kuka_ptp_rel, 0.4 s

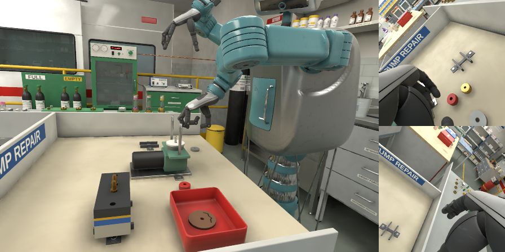R joints 129 21 -83 106 -96 96 -96, 464 -33 369, 0 0 -100, 100 0 0, 96, tips 15 -12 123, 21 106 124, 4 106 125. L joints 98 26 -107 132 44 -96 119, 410 83 85, 0 0 -100, -99 -16 0, 24, tips 16 -20 106, 17 -74 107, 6 -44 74. Torso joints 263. Base. Camera 535 834 284, -13 -96 -24, -99 12 6

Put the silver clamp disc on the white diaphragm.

L: PTP_REL {A1 -5.91, A2 -3.88, A3 -3.50, A4 -3.96, A5 -6.43, A6 0.18, A7 2.55}
L: GRIP(24.4)
